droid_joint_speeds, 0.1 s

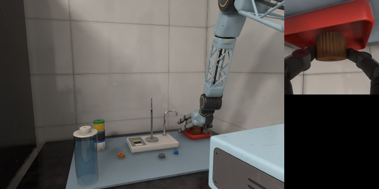R joints 19 56 0 101 1 -23 -84, 866 -276 63, 68 -24 -70, 40 91 8, 48, tips 0 -38 175, 30 98 175, 0 34 177, -30 99 175. Torso joints 605. Camera -33 414 415, 93 -35 -13, -36 -93 -1

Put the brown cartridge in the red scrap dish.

[-0.01, 0.06, -0.01, -0.02, 0.00, -0.04, 0.01, 0.78, 0.000, 0.000, 0.000, 0.000, 0.000, 0.000, 0.000, 0.000, 0.000, 0.000, 0.000, 0.000, 0.000]
